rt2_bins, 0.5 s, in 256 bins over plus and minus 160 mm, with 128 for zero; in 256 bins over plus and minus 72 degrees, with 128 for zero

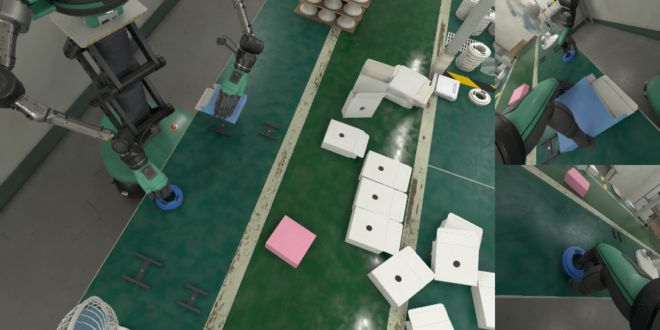R 576 -265 16, 0 0 -100, 100 1 0, 12, tips 15 28 125, 15 67 126, 7 44 75, -10 40 66, -22 39 59. L 507 104 92, -7 -8 -99, -28 96 -6, 96, tips 15 17 120, 21 -112 121, 4 -109 124, -13 -107 122, -28 -103 103. Base. Camera 1069 -484 1039, -30 41 -86, 74 67 6

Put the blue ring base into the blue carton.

0 120 138 158 128 128 130 255 129 138 125 130 119 126 128 128 124 128 128 124 129 128 125 136 107 82 129 126 125 0 128 128 128 128 128 128 128 128 128 128 128 128 128 128 128 128 128 128
